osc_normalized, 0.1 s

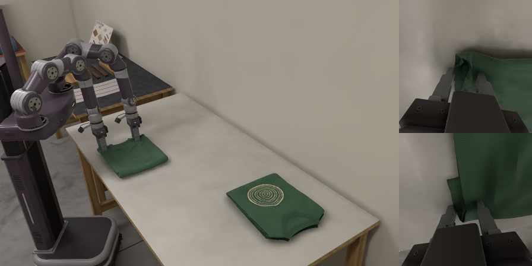R 252 87 21, 6 -8 -99, 59 -80 10, 46. L 416 186 21, 4 -9 -99, 47 -88 10, 49. Base. Camera 922 -1722 1137, -7 86 -50, 100 4 -6

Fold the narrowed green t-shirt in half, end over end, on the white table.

[0.000, 0.000, 0.000, 0.000, 0.000, 0.000, 0.12, 0.000, 0.000, 0.000, 0.000, 0.000, 0.000, 0.01, 0.000, 0.000, 0.000]
